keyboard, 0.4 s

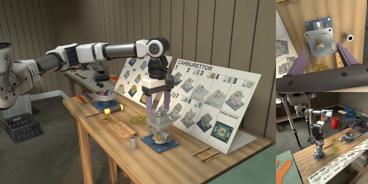R 65 319 759, 0 100 1, -83 1 -55, 70. Base. Camera 462, -1 32 95, 100 3 0

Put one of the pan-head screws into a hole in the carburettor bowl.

> a46 r17 w13 q16 x42
